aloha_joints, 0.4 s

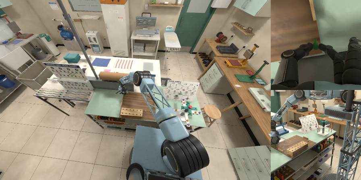R joints -27 87 21 55 -31 41 -27, 718 504 978, 0 2 -100, 19 98 2, 15, tips 0 -20 175, 30 108 170, 0 18 177, -30 106 170. Torso joints 949. Base. Camera 12 216 2091, 58 10 -81, 16 -99 0
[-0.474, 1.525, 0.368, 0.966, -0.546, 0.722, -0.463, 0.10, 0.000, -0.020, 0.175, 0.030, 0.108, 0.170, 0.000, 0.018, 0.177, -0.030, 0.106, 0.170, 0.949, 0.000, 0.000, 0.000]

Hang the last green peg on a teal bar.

[-0.422, 1.409, 0.352, 1.158, -0.568, 0.651, -0.367, 0.00, 0.000, -0.013, 0.172, 0.030, 0.107, 0.170, 0.000, 0.004, 0.172, -0.030, 0.096, 0.176, 0.951, 0.000, 0.000, 0.000]
